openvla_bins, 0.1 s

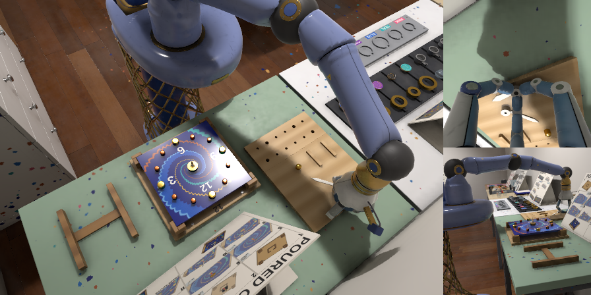R 299 149 729, 0 50 87, -94 -30 18, 12, tips 0 -15 132, 11 6 132, -12 7 132. Base. Camera 715, 1 -50 -86

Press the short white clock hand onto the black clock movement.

128 128 128 128 128 128 0 128 128 128 128 128 128 128 128 128 128 128 128
